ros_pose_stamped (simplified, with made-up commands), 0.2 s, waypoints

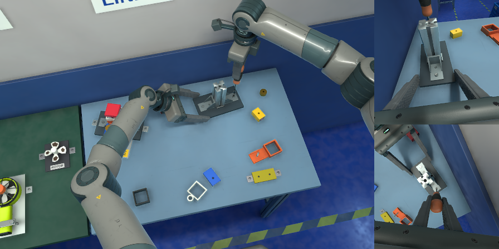R 750 -62 180, 0 1 -100, 79 -61 -1, 27. L 735 67 19, 8 -74 -67, -99 -12 0, 94. Base. Camera 154 213 1123, 43 -7 -90, -22 -98 -3
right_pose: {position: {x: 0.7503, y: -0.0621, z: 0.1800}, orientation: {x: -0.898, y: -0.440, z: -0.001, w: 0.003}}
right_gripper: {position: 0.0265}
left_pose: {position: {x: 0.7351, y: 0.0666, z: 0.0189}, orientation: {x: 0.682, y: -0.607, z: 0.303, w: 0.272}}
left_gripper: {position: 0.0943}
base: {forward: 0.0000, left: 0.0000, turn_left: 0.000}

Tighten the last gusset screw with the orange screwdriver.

right_pose: {position: {x: 0.7506, y: -0.0622, z: 0.1749}, orientation: {x: -0.991, y: -0.132, z: 0.001, w: -0.001}}
right_gripper: {position: 0.0166}
left_pose: {position: {x: 0.7353, y: 0.0667, z: 0.0185}, orientation: {x: 0.682, y: -0.608, z: 0.302, w: 0.271}}
left_gripper: {position: 0.0879}
base: {forward: 0.0000, left: -0.0001, turn_left: 0.000}
